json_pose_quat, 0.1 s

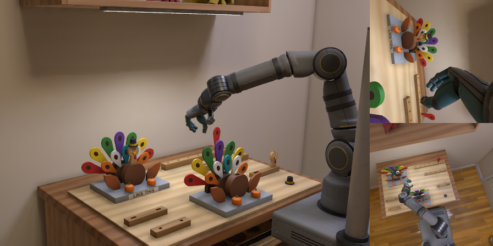R 507 165 1110, 21 -51 -83, 94 34 3, 23, tips 13 22 105, 18 57 106, 4 57 105. Base. Camera -518 1116 1464, 74 -64 -23, -65 -76 2
{"arm": {"position": [0.507, 0.165, 1.110], "rotation": [0.245, 0.554, 0.780, -0.154], "gripper": 0.023, "thumb": [0.013, 0.022, 0.105], "index": [0.018, 0.057, 0.106], "middle": [0.004, 0.057, 0.105]}, "base": [0.000, 0.000, 0.000]}

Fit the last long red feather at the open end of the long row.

{"arm": {"position": [0.509, 0.160, 1.128], "thumb": [0.013, 0.021, 0.104], "index": [0.018, 0.058, 0.106], "middle": [0.004, 0.058, 0.105]}}
